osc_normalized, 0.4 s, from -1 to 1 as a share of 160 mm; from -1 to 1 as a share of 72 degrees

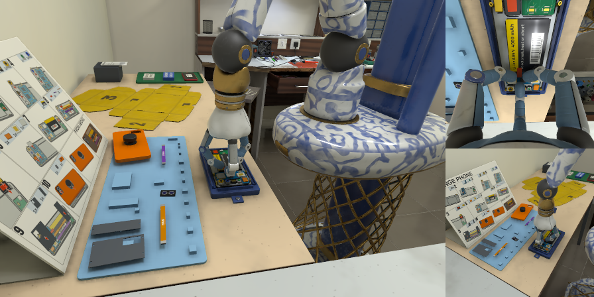R 402 88 29, -1 0 -100, -76 65 1, 13, tips 0 -14 133, 12 7 133, -12 7 133. Base. Camera 616 563 360, -35 -81 -47, -93 37 5

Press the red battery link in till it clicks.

[0.001, -0.007, -0.001, 0.005, -0.004, 0.000, 0.99, 0.000, 0.039, 0.000, -0.030, -0.020, 0.002, 0.024, -0.019, 0.003, 0.000, 0.000, 0.000]
